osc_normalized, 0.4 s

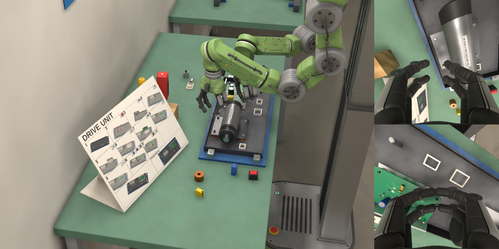R 324 12 59, -5 -3 -100, -49 87 0, 0, tips 18 -8 130, 18 5 130, -18 10 131, -18 -10 131. L 438 195 121, 0 0 -100, -94 35 0, 28, tips 18 22 147, 18 -22 146, -18 -22 147, -18 21 146. Base. Camera 201 1750 1246, 17 -78 -61, -98 -20 -2

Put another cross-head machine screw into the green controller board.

[0.000, -0.003, -0.059, -0.014, -0.001, 0.001, 1.00, 0.000, 0.000, 0.000, 0.000, 0.000, 0.000, 0.000, 0.000, 0.000, 0.000, 0.000, 0.000, 0.000, 0.000, 0.000, 0.000, 0.000, 0.000, 0.56, 0.000, 0.000, 0.000, 0.000, 0.000, 0.000, 0.000, 0.000, 0.000, 0.000, 0.000, 0.000, 0.000, 0.000, 0.000]
